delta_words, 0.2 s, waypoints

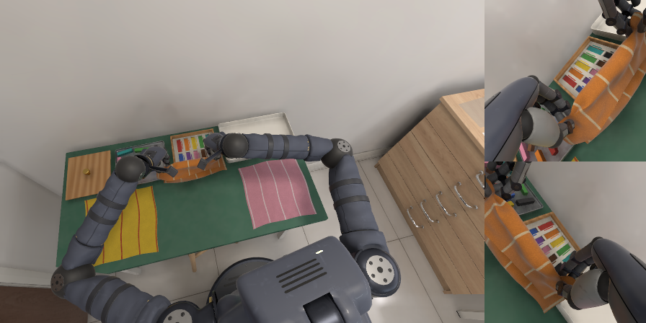R -73 793 446, 0 100 0, -60 0 80, 1, tips 16 42 122, 20 58 125, 4 58 124, -13 54 122, -27 56 109. L -245 797 397, 1 100 0, -10 0 -99, 0, tips 15 -42 122, 22 -57 125, 4 -58 125, -13 -54 122, -28 -55 110. Base. Camera 924, 3 88 47, 100 -3 0

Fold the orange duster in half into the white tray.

R left 1 down 9 away 7 close 1t501508497i500493498m500498499r500500500l500500500 L left 2 down 8 away 6 open 1t501492497i499507498m500502499r500500500l500500500 B500500500
